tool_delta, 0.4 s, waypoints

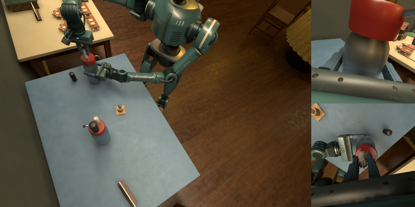R -273 629 599, 0 100 0, -100 0 8, 19. L -289 784 623, -96 8 26, 26 1 97, 79. Base. Camera 1768, 13 88 46, 99 -15 0

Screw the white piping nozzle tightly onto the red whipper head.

R497497511500500500493 L499501500500500500489 B500500500
